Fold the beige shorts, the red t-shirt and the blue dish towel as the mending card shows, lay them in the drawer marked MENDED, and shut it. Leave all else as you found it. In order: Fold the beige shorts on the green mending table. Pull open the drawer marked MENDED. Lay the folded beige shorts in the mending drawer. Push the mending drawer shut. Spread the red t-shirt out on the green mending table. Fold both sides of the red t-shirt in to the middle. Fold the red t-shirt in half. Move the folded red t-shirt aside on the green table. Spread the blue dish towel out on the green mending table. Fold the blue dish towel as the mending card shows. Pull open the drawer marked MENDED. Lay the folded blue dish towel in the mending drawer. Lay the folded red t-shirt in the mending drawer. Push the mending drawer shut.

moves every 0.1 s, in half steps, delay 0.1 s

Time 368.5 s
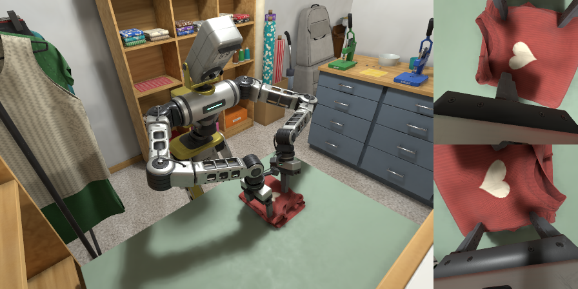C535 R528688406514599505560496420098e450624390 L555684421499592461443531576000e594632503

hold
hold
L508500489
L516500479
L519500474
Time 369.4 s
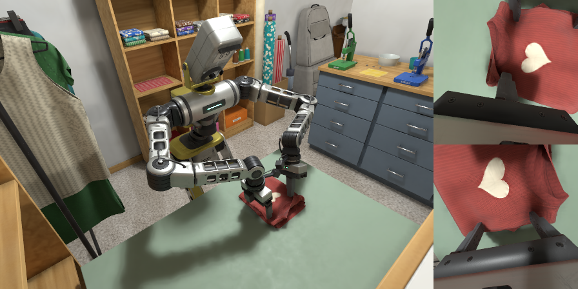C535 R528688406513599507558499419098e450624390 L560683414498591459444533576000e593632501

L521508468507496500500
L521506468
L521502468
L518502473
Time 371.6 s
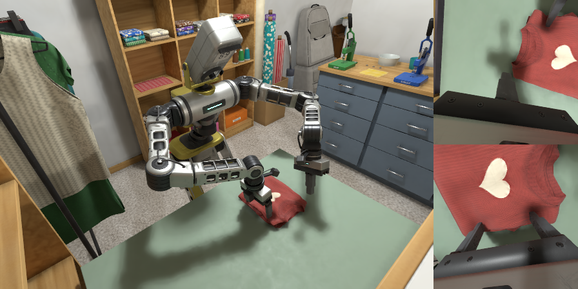C535 R527688406513599506560497420098e450624390 L573671405499592462443531576000e592626496

R472504491
R463504490
R457504488
R451504486
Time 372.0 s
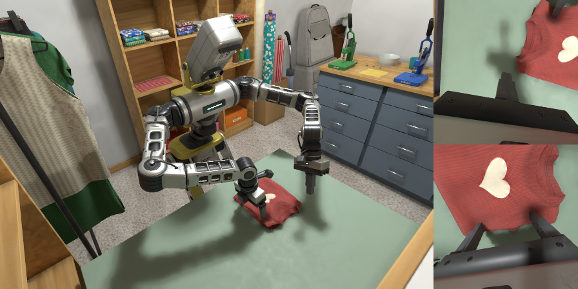C535 R521688405514599506560497420098e444624389 L573671405499592462443531576000e592626496

R445504484
R445504484
R463504490
hold
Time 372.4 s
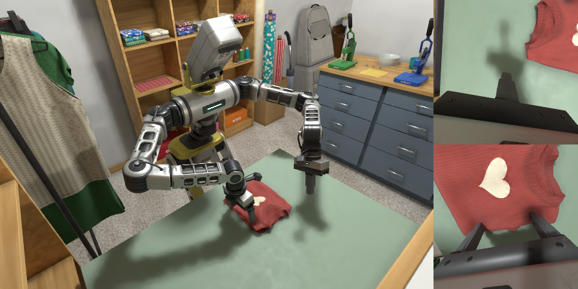C535 R511688401514599506560497420098e433623389 L573671405499592462443531576000e592626496

hold
hold
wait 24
R476502492
R456502485
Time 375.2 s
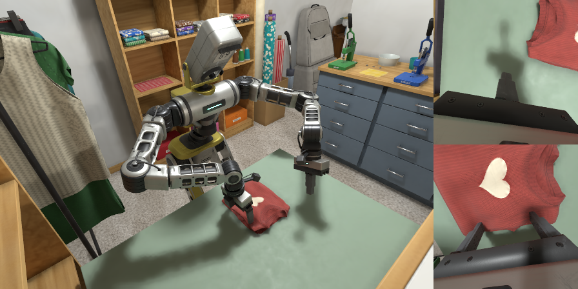C535 R510688401514599506560497420098e430623389 L573671405499592462443531576000e592626496

R448504483
R448504483
R448502483
R448502483
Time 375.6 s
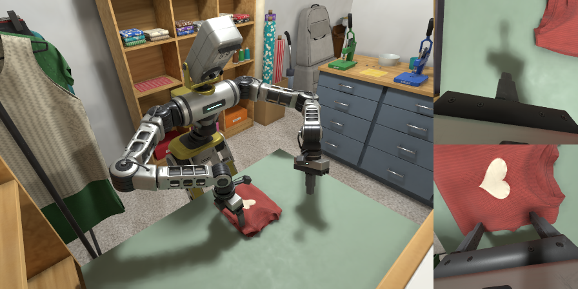C535 R501688398514599506560497420098e422623390 L573671405499592462443531576000e592626496

R448504483
R448504483
R448502483
R448502483
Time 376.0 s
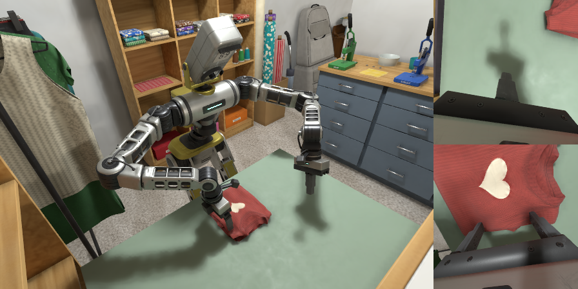C535 R489688394514599506560497420098e409622394 L573671405499592462443531576000e592626496

R448504483
R448504483
R448502483
R448502483
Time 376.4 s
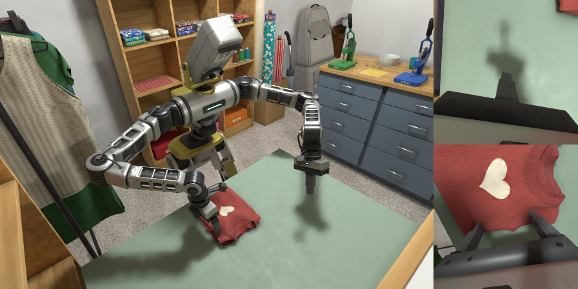C535 R480688391514599506560497420098e402621397 L573671405499592462443531576000e592626496

R448502483
R448502483
R448502483
R452502484
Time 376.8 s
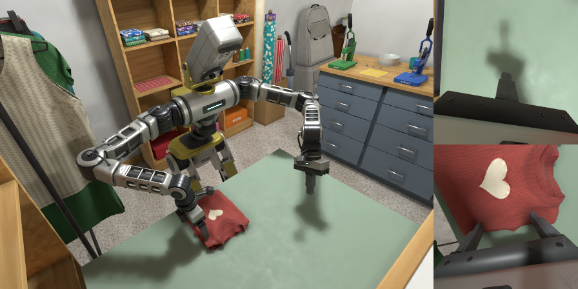C535 R468688387514599506560497420098e391620404 L573671405499592462443531576000e592626496

R470504490
R488504496
hold
R497502500
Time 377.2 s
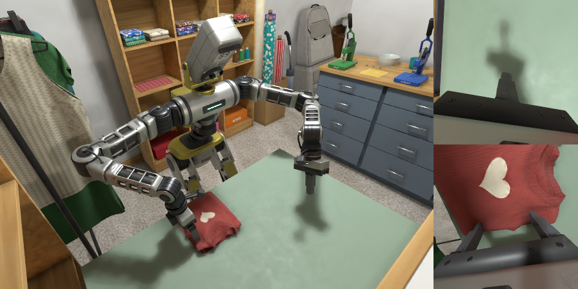C535 R463688386514599506560497420098e389620406 L573671405499592462443531576000e592626496

hold
R498496499500500500492
R502474491
R504450485499500502490
R508436483
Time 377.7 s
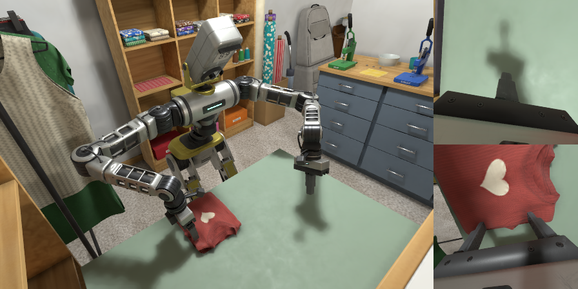C535 R463685385513599506560497420086e389620406 L573671405499592462443531576000e592626496

R509436484500500500494
R508436483
R505442484e506484495 Le500502500
R503466492 Le502492501
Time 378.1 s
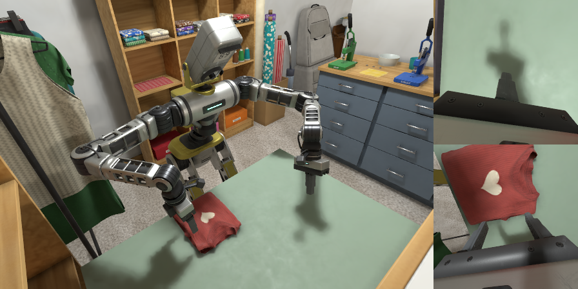C535 R465670381513599506560497420080e390617405 L573671405499592462443531576000e592626496

hold
R500500500
hold
R502500494498496499495
R510500470491484498500
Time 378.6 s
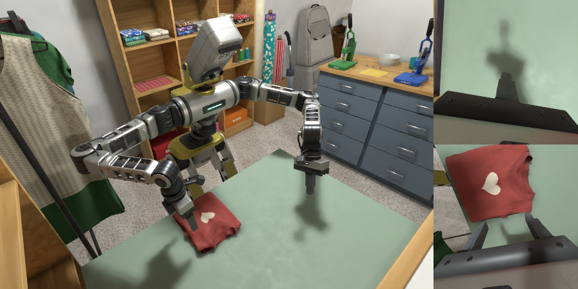C535 R465668380513599506560497420080e391616404 L573671405499592462443531576000e592625496

R520500447484472501490
R524500435482466501500
R524500435483466500495
R521498438483466500500
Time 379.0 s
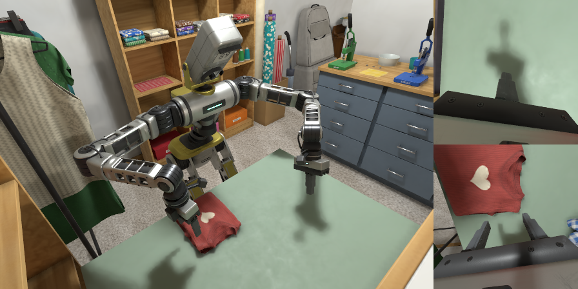C535 R469668369513599498575489435065e397616400 L573671405499592462443531576000e592625496

R522498441483466500495
R520500443481468498500
R520500443480468500495
R521500446482466501500e523494490
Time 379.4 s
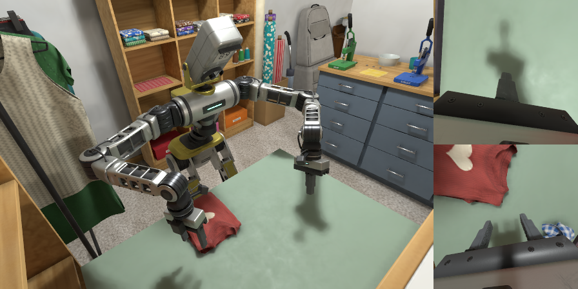C535 R473668357515598489588482457055e402616397 L573671405499592462443531576000e592625496

R521498448483466500495
R520498450481466498500
R519500454482466501500
R518502456485470504500
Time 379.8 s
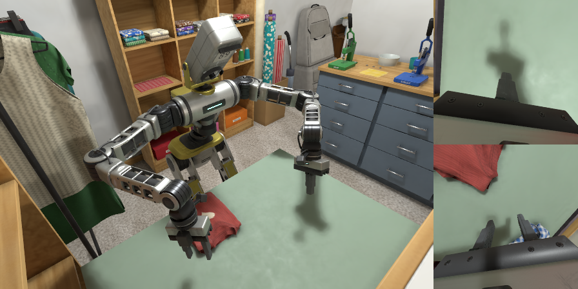C535 R477668347518597481596478480050e406616395 L573671405499592462443531576000e592625496

R518504456486474505496
R518506456486474505500
R518506459485474506500
R517510460487474508500
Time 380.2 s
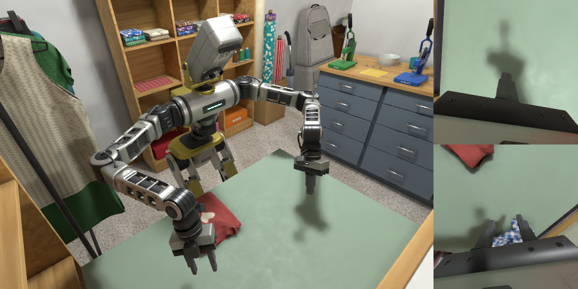C535 R481669338520595475598480503046e411616393 L573671405499592462443531576000e592625496

R517512460487474508495
R517514460487474508500
R518516463487474508500
R516518465486474505500
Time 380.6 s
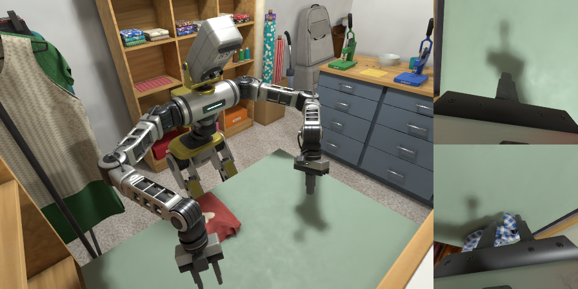C535 R485671329520593470596487524041e418618391 L573671405499592462443531576000e592625496

R515518466486474505495
R516520469487474508500
R516520469487474508500
R514522471486474505500
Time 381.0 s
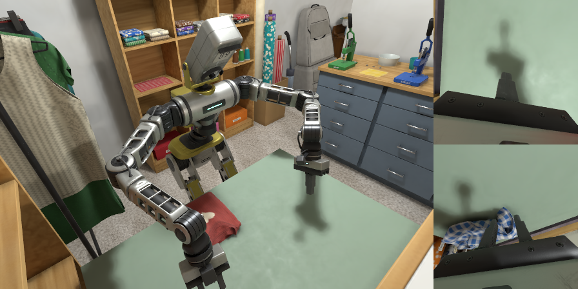C535 R488675322522591465590495543036e423620390 L573671405499592462443531576000e592625496

R512520477488476506500
R508512486492486504500
hold
hold
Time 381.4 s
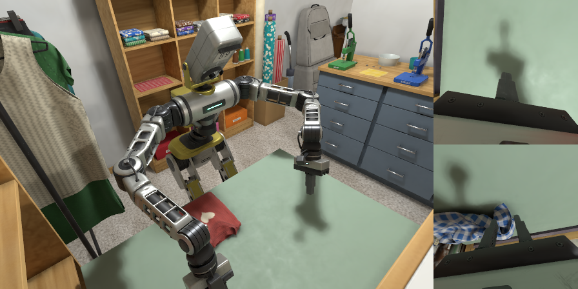C535 R491679317524589462582502557036e427622389 L573671405499592462443531576000e592625496

R500500500500500500494
R506510495
R513522492500500500495
R513528492
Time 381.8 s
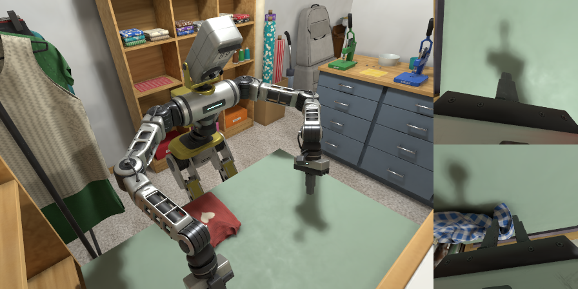C535 R491680316524589462582503557030e428622389 L573671405499592462443531576000e592625496

R509526494
R505526496
R502526497
R502526497
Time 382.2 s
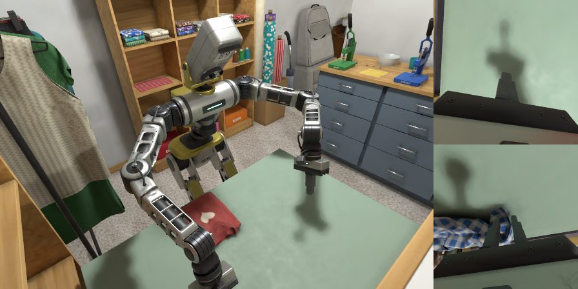C535 R493685315524589462582502557025e432625389 L573671405499592462443531576000e592625496

R501526498
R500516500
hold
L501500498
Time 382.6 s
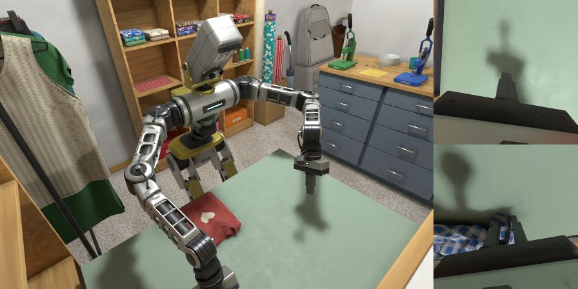C535 R494690315524589461582503557025e434627389 L573671405499592462443531576000e592625496

hold
R500506500502500501496
hold
hold
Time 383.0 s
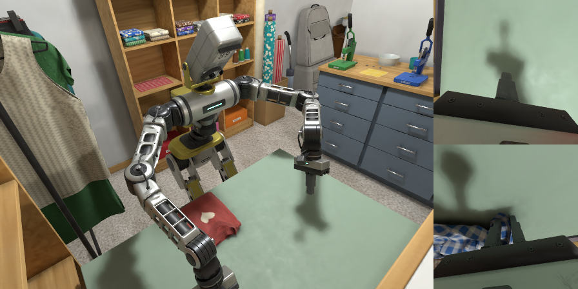C535 R494690315524589461582503557021e434627389 L573671405499592462443531576000e592625496

hold
R502506501501500498494
hold
R500506503
hold
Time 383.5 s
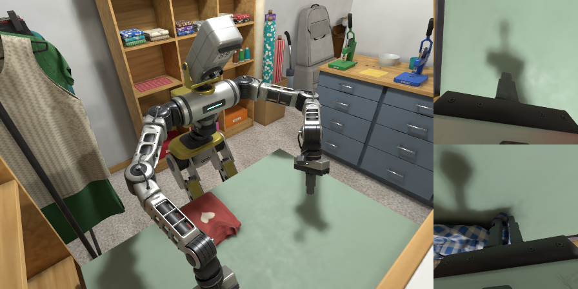C535 R494690315525589461582502557015e434627389 L573671405499592462443531576000e592625496

R500506503502500501495
hold
hold
R502506501500500500500
R502506501500500500497
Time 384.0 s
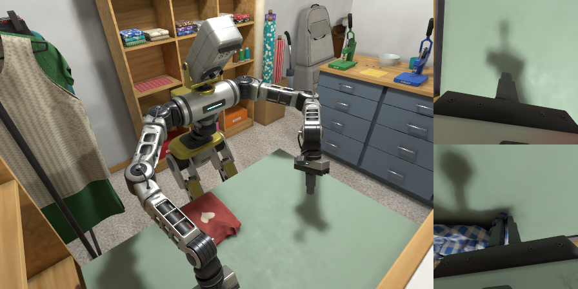C535 R494690315524589461582502557011e434627389 L573671405499592462443531576000e592625496

hold
R499506502502500501503
hold
R499506502502500501497
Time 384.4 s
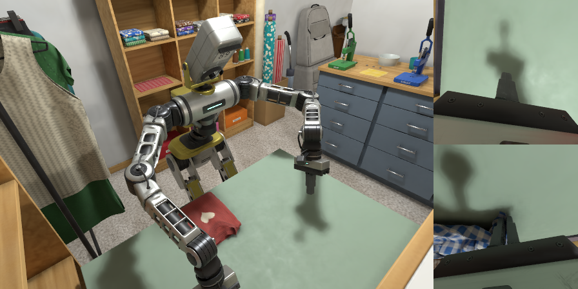C535 R494690315524589461582502557008e434627389 L573671405499592462443531576000e592625496

hold
R499506502500500500504
hold
R499506502502500501495
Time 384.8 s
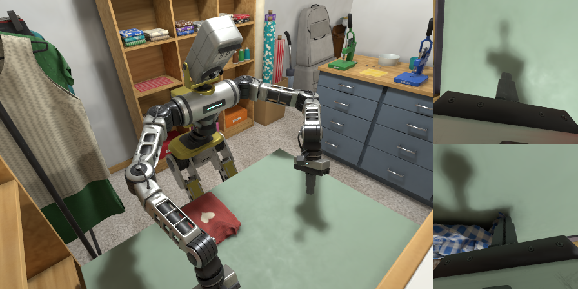C535 R494690315524589461582503557003e434627389 L573671405499592462443531576000e592625496

R499504502
hold
hold
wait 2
R499484502502506494500 L499496504500500500510
